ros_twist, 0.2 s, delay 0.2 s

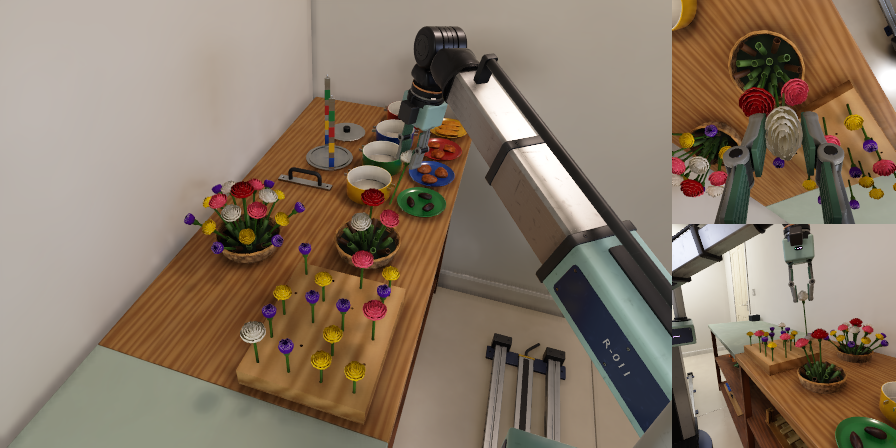R 608 476 240, -1 13 -99, -60 -80 -10, 27. Camera -258 335 773, 73 25 -64, 33 -94 1

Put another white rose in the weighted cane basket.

twist: {linear: {x: 0.020, y: 0.025, z: -0.142}, angular: {x: 0.05, y: 0.04, z: 0.01}}
gripper: {position: 0.026}
